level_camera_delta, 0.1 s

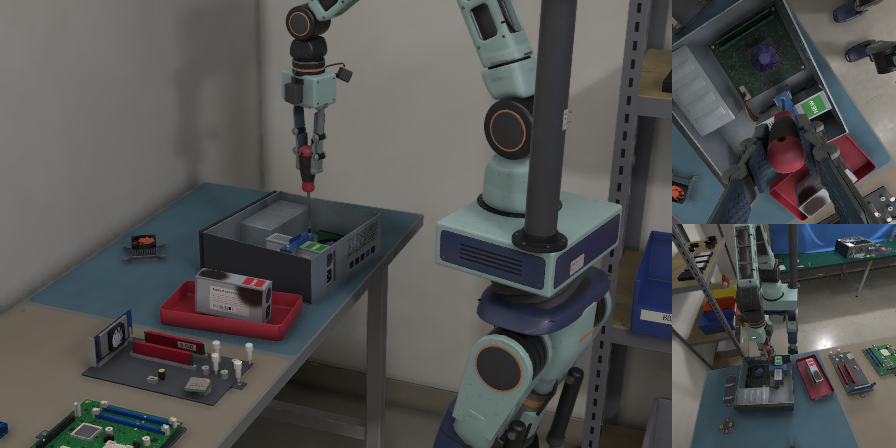R -53 689 1991, 0 100 0, 71 0 -71, 29. Base. Camera 945, 0 38 92, 100 0 0

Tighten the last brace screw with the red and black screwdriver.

R500504500500507501491 B500500500
